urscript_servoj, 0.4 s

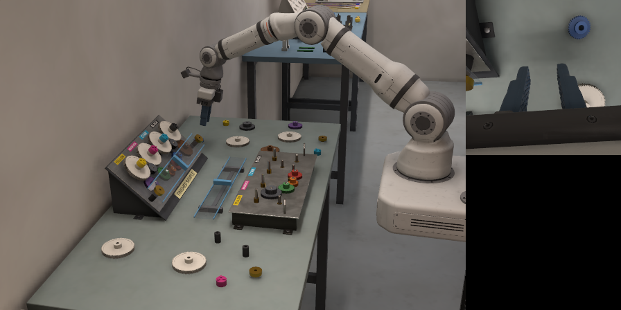R joints 15 52 64 4 54 -21, 764 -172 105, 18 1 -98, 7 -100 0, 30. Torso joints 503. Base. Camera 105 1619 823, 28 -87 -41, -96 -29 -3
servoj([0.2582, 0.9001, 1.1227, 0.0728, 0.9495, -0.3609])
rq_move(186)
set_torso([0.503])
set_base([0.000, 0.000, 0.0000])

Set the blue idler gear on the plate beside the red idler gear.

servoj([0.3091, 1.1879, 0.6536, 0.0679, 1.1609, -0.4548])
